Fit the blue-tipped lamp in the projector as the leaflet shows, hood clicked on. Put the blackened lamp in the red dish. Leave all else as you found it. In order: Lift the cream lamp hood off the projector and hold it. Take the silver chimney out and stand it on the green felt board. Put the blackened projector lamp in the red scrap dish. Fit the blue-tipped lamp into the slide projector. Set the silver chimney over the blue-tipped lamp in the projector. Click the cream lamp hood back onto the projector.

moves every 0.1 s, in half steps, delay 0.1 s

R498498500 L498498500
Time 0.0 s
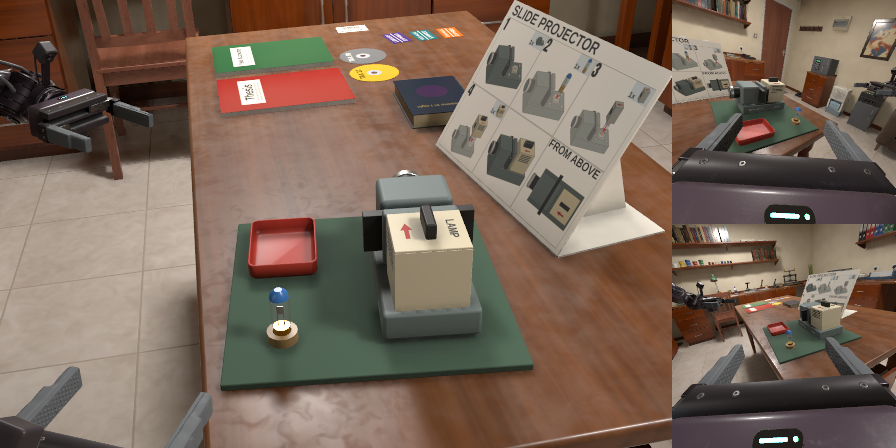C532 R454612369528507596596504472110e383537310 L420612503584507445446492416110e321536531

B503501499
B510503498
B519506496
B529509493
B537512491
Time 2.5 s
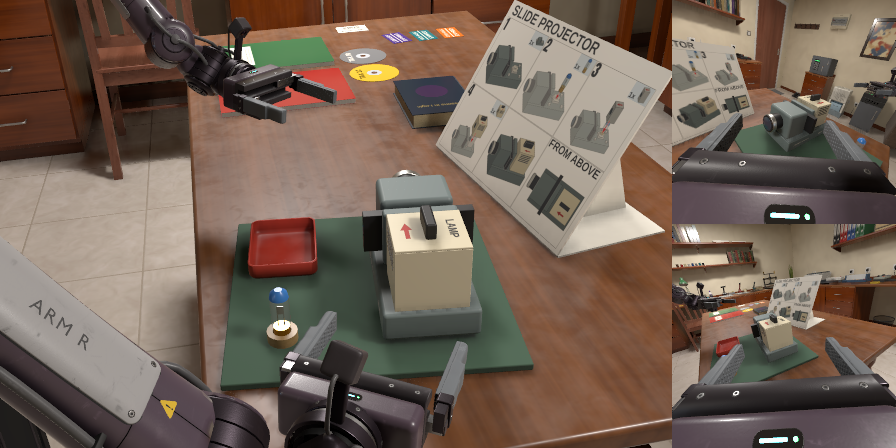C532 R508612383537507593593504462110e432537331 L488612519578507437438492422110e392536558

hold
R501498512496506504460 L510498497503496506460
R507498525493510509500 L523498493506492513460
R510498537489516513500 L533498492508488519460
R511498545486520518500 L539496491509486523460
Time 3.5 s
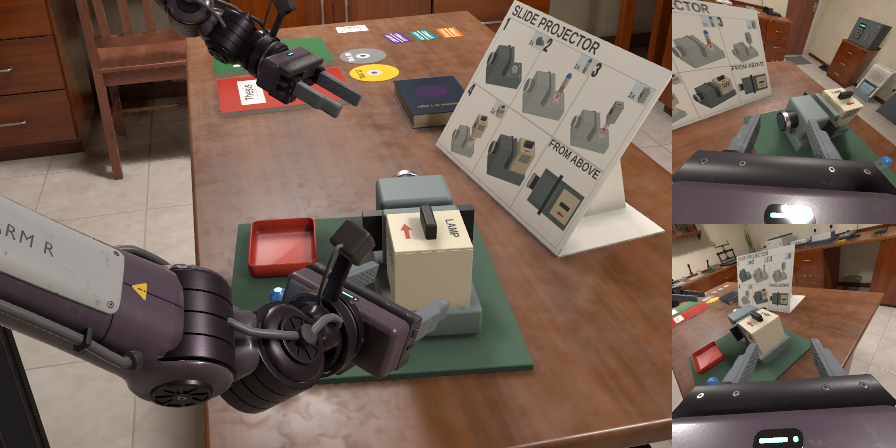C532 R513612401556534576577515437070e427531325 L504611515580540456458486410062e395530563

R510498551484522522500 L543496489511484527500
R510496551484524522500 L541496487511484527500
R510496549484524520500 L541494487511484529500
R510498549484522520500 L541492487511484529500
R510498547484522520500 L541492489511484527500
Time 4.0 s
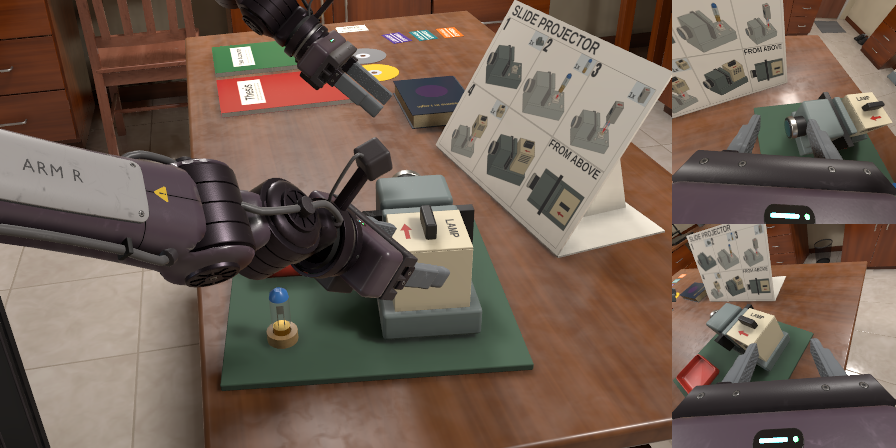C532 R517611415561555557557519420070e428533327 L516610512572564473476487404062e403533562

R510498547484524520500 L541494489511484527500
R508496549484524520500 L541494489511484529500
R508496549484524520500 L539492489511484529500
R508496547484524520500 L537490488511484527500e574542445
R506496548484522522500 L531492488511486523500e570536445
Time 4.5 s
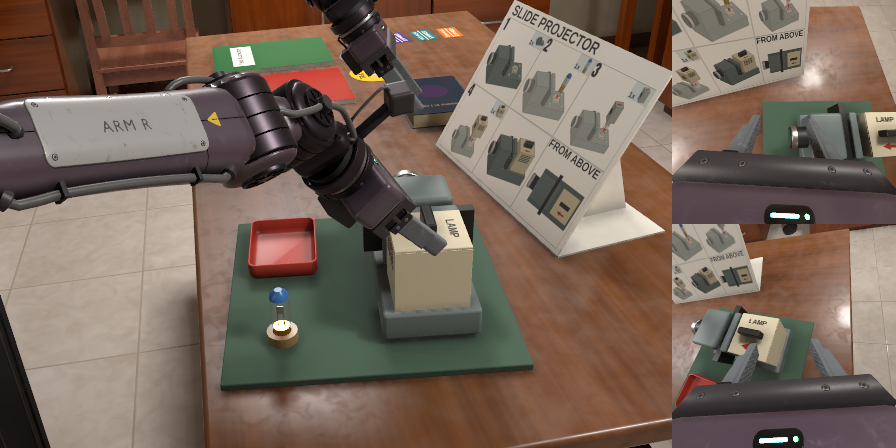C532 R520611429559574534535515407070e436543338 L528608509556583491494494400062e419543554

R504496548484522522500 L525494489508490519500e563524452
R505494546482524520500 L517494494506492513500e548516462
R506492548484522520500 L512494497505494509500
R503494544486520518500
R500496536488518516500
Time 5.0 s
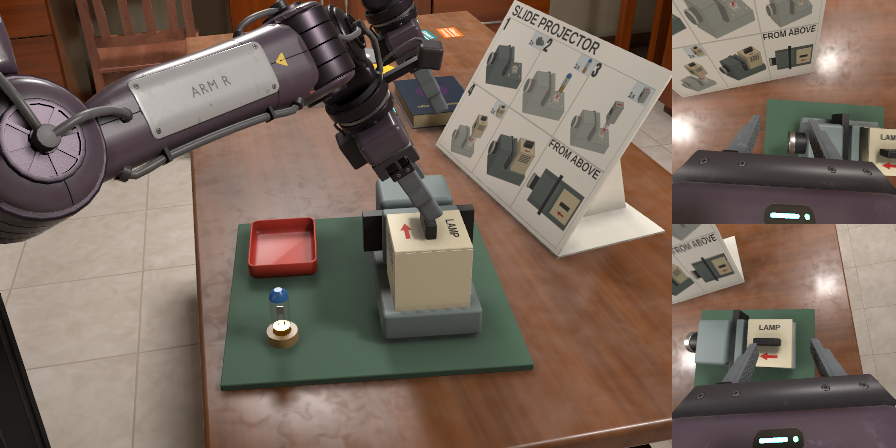C532 R522610442547587511512506401070e444555361 L534607507544590501502500400062e433549543

R499496526491514511500 L496498498
R498496518495508507500
R499498508496504504500
hold
hold
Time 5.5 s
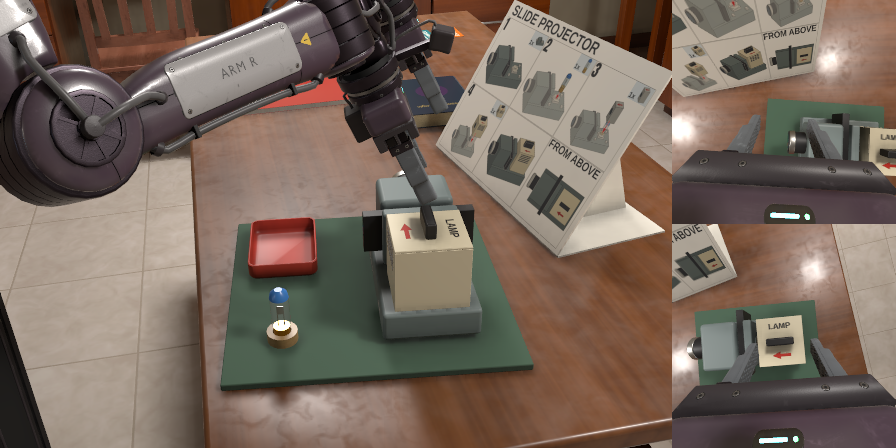C532 R522609448540592501502500400070e447558377 L534607507544590501502500400062e434549543

hold
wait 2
R498496496
L496496496
hold
hold
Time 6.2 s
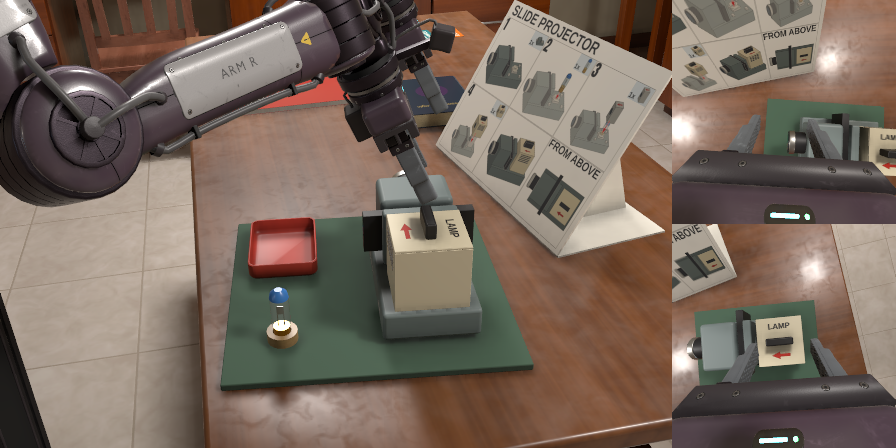C532 R522609448540591501503500400070e447558377 L534607506544590501502500400062e433549543

hold
R505520505
R512542513500498498500
R509556511
R504558504
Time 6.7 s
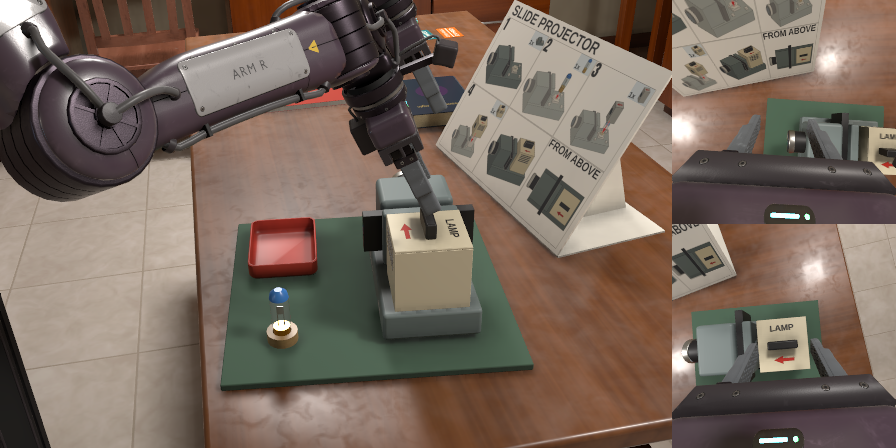C532 R524615450541591501503499400070e450557377 L534607507544590501502500400062e433549543

R500544500 L498498498
R496526498
R496512498
Re495504505
hold
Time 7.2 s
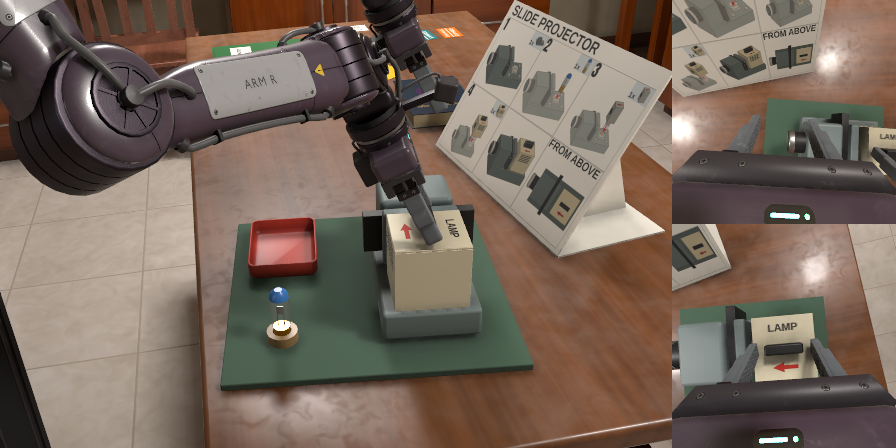C532 R525624450541591501503499400070e453555377 L534607507544590501502500400062e433549543

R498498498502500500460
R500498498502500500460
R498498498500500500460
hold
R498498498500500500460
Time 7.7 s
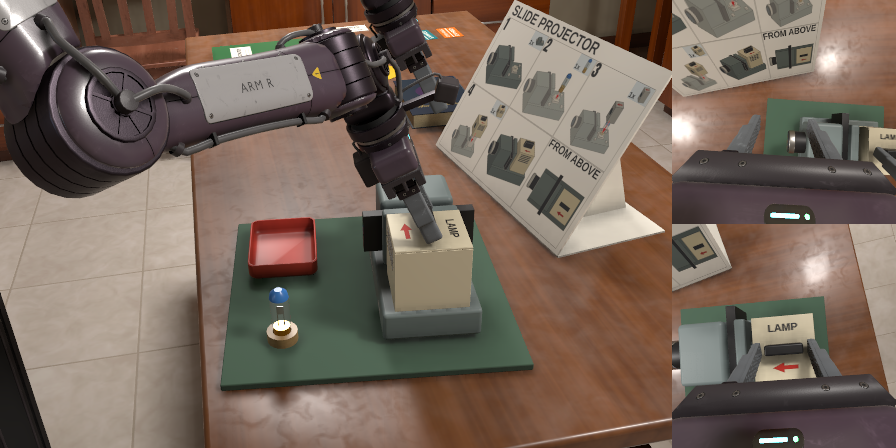C532 R525624450541591501503500400054e451556377 L534607507544590501502500400062e433549543

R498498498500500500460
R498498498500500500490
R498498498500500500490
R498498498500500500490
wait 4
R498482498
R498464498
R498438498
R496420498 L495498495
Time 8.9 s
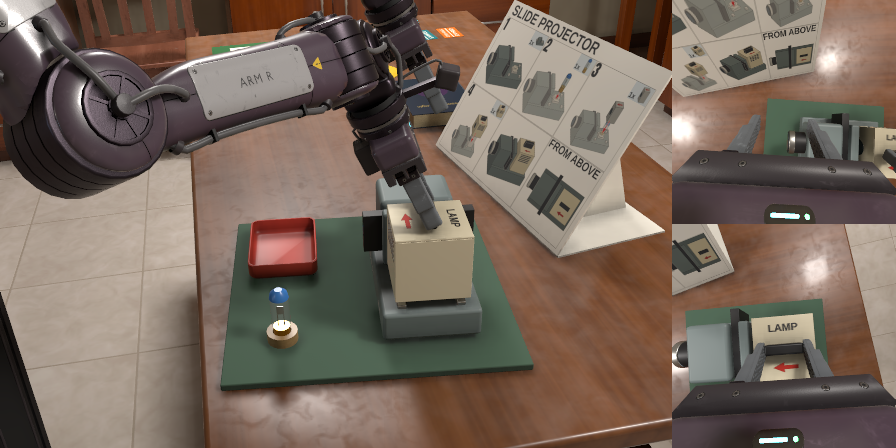C532 R525619450541591501503500400050e451556377 L534607507544590501502500400062e433549543

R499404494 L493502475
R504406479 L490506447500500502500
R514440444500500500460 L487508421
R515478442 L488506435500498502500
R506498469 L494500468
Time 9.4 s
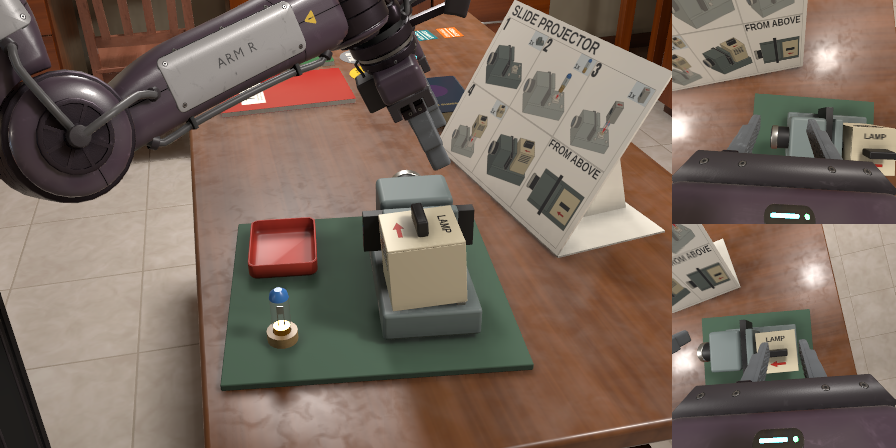C532 R526599443541591502504500400039e445560380 L531609495543590501502500400062e435551539

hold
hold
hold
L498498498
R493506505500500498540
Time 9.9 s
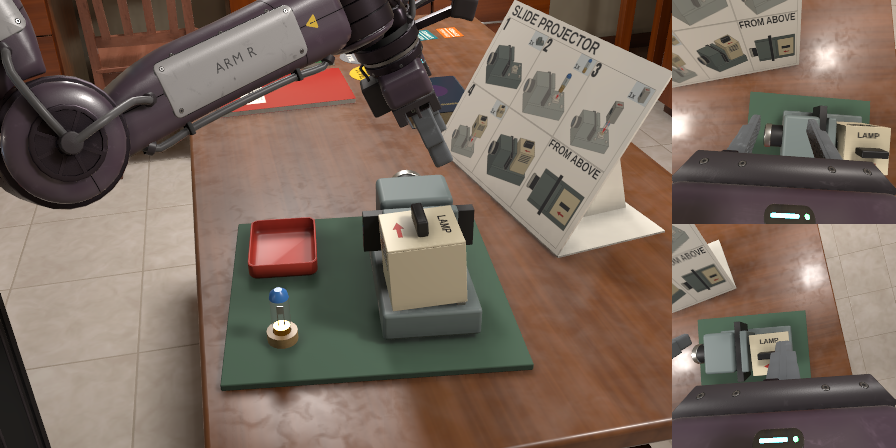C532 R527599442541591502504500400000e444560379 L531609493542591501503500400062e436552537

R484520516502498496540
R479532527502498496540 L498498498
R476538533500498496540
R476536533500498496540
R481526524502498496540
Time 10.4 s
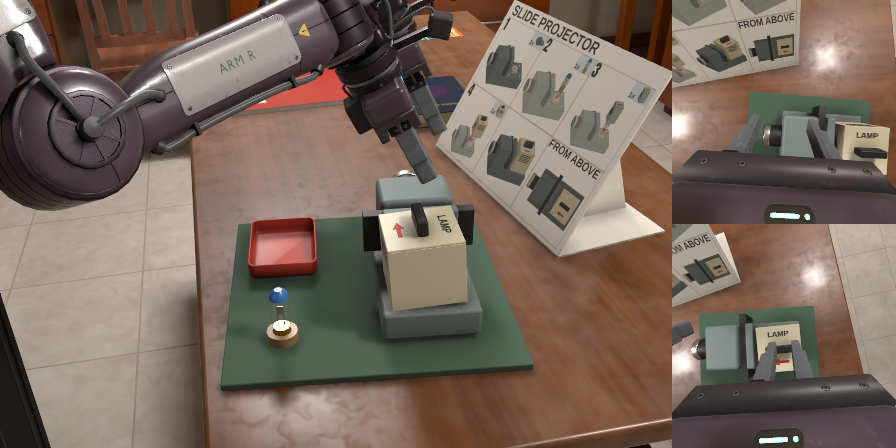C532 R522607448544590502505500400026e447558375 L531609493542591501503500400062e436552537

R487514512502500496537
R492504503
R496500498
hold
hold
R504520498500498500500
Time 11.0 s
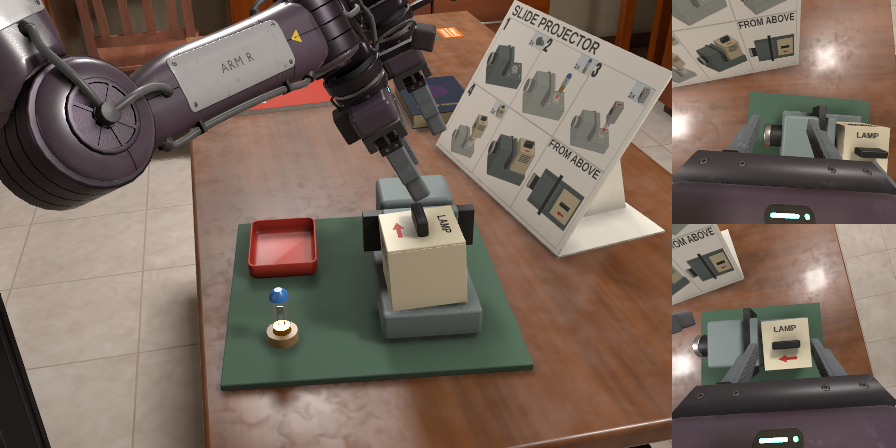C532 R520610451546589503505500400071e450556373 L531609493542591501503500400062e436552537

R510540497
R510550497
R502550498
R498538498
R496524496
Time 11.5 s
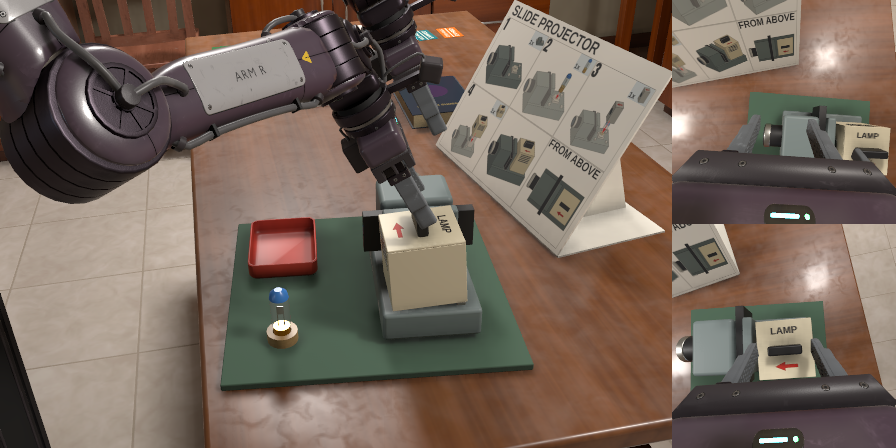C532 R522621451546589503506500400071e453554373 L532609493542591501503500400062e436552537

R498510498
hold
hold
R498498498500500500460
R498498498500500500460
R498498498500500500460
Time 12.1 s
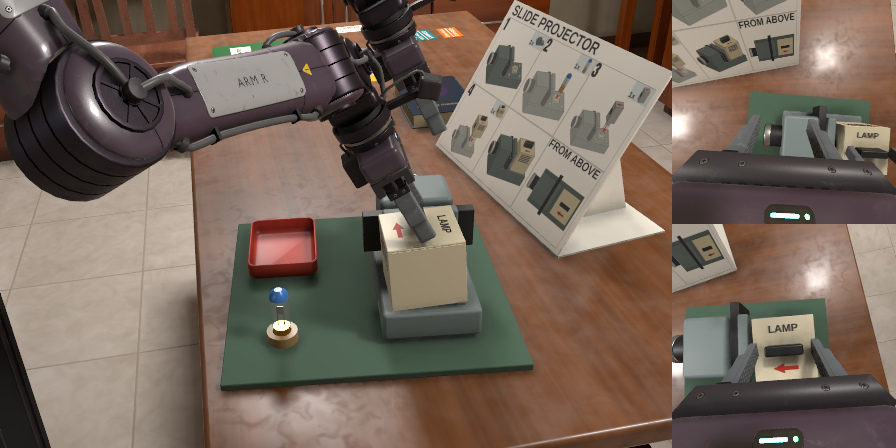C532 R522624450546589503506500400071e454554373 L531609493542591501503500400062e436552537

hold
R498498498500500500460
R498500498500500500460
R498500498500500500490
R498500498500500500490
R498500498500500500490
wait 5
R498482498
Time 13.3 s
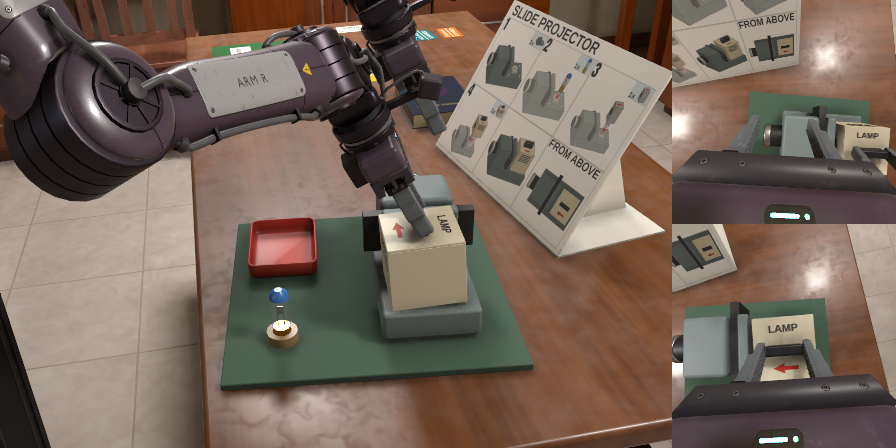C532 R522624450546589503506500400049e454554373 L531609493542591501503500400062e436552537

R500460498
R504434500500500504500
R508416497501502506500
R511404491499502506500e471524542
R514408478499502506500
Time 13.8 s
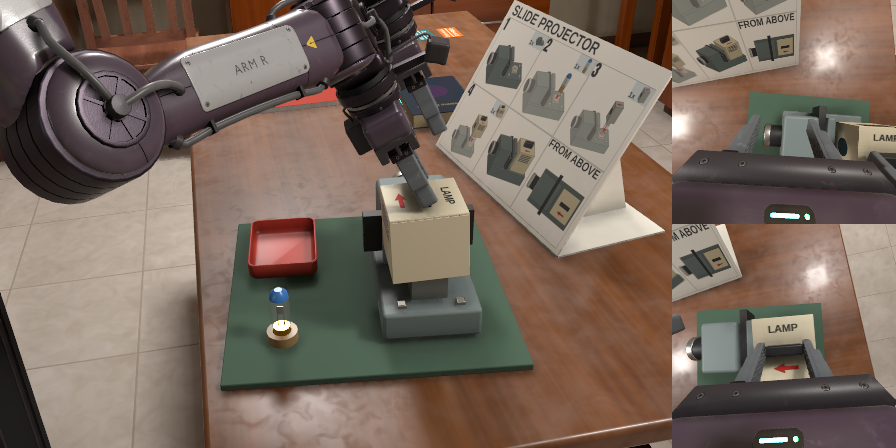C532 R523611450543590503506500400049e451556375 L531609493542591501503500400062e436552537

R520444443
R528480410
R530502396500502500500
R528512396
R527522400
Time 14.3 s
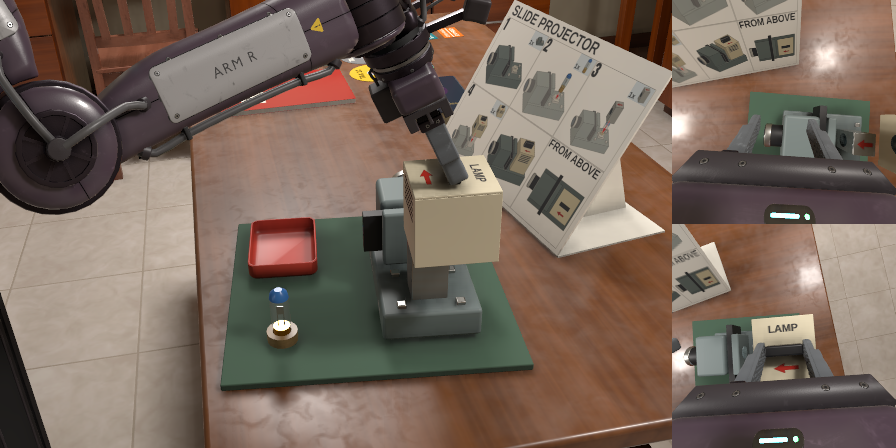C532 R530599433541591502504500400049e443560377 L531609493542591501503500400062e436552537

R525534406e494490452
R523536419
R516534434
R511524452
R507514471
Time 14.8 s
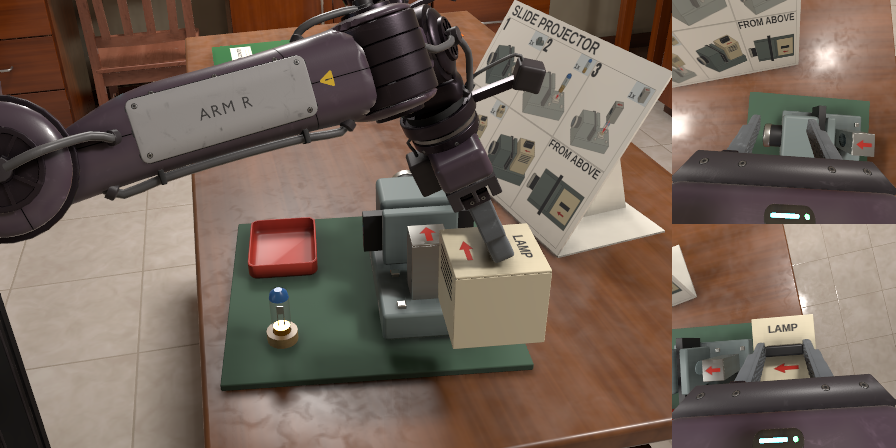C532 R537608409541591502504500400049e440558364 L531609493542591501503500400062e436552537

R502506486
hold
hold
hold
hold
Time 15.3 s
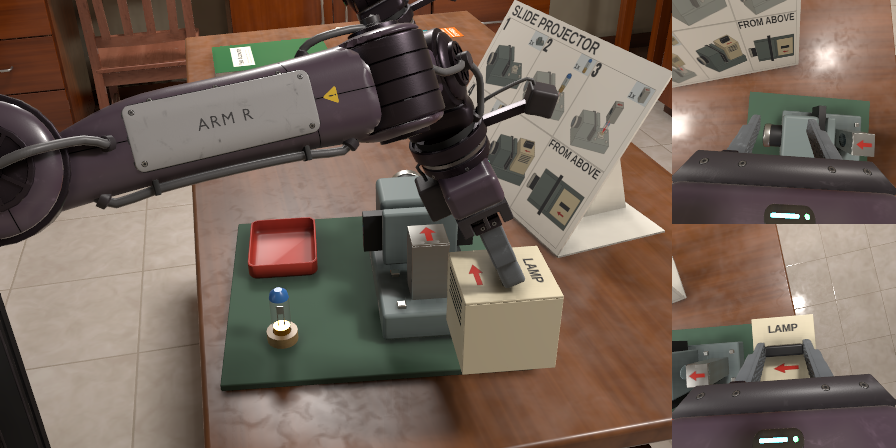C532 R538610405541591502504500400049e440557361 L531609493542591501503500400062e436552537

hold
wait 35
L498498496
L493502477
L488506453500500502500
L483510427
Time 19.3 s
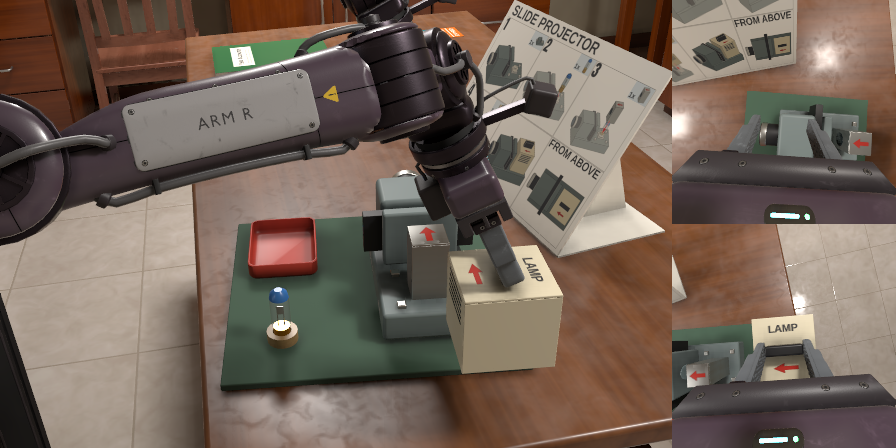C532 R538610405541591502504500400049e440557361 L531609489542591501503500400062e436552536

L481512408500500502500
L480516400500498502500
L480518400498498502500
L481526406498500502500
L484532417
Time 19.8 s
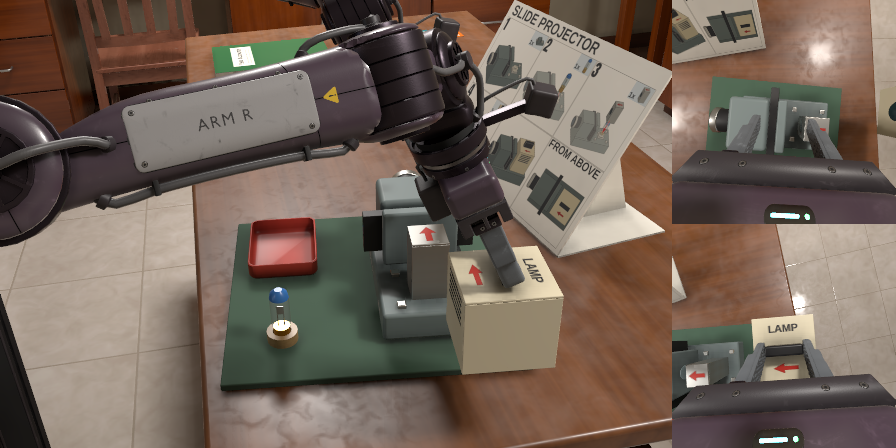C532 R538610405541591502504500400049e440557361 L526614464540592501504500400062e441555525

L487530439
L489520459
L493512477
L495506489
hold
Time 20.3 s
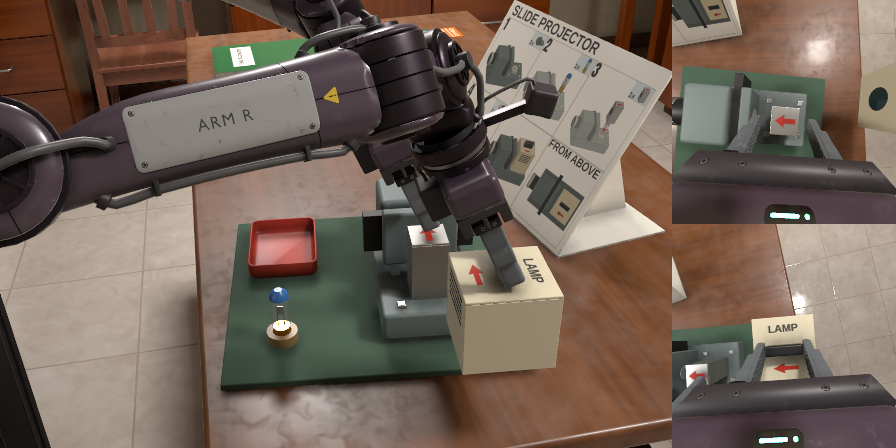C532 R538610405541591502504500400049e440557361 L524621451539592502504500400062e446555517

hold
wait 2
L498500502
R496496504
hold
hold
